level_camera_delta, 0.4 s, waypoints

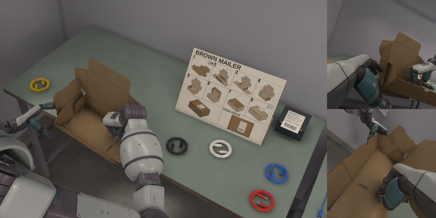R -155 1228 1024, 12 98 16, -79 -1 62, 0, tips 21 39 152, 30 55 152, 6 58 151. L -410 1205 1062, 88 47 -2, -25 43 -87, 99, tips 21 2 153, 30 -119 154, 6 -118 155. Base. Camera 2053, 3 72 69, 100 -3 0

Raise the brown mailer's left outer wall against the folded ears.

R502510499499500500500t505534486i498482490m500495497 L503531500498501498499t500500500i500501500m500500500 B500500500
